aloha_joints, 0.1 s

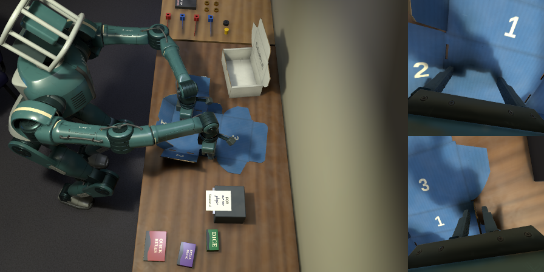R joints 99 4 -108 35 -74 81 -152, 653 -105 45, 12 0 -99, 2 -100 0, 28. L joints 90 15 -89 74 -90 91 -120, 528 44 15, 1 0 -100, 2 -100 0, 100. Torso joints 189. Base. Camera 679 -853 1374, -4 52 -85, 98 18 6
[1.579, 0.265, -1.559, 1.292, -1.576, 1.581, -2.092, 0.91, 1.730, 0.076, -1.893, 0.612, -1.284, 1.422, -2.651, 0.25, 0.189, 0.000, 0.000, 0.000]

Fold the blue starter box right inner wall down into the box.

[1.555, 0.267, -1.570, 1.290, -1.587, 1.556, -2.100, 0.91, 1.725, 0.068, -1.893, 0.596, -1.284, 1.423, -2.659, 0.25, 0.188, 0.000, 0.000, 0.000]
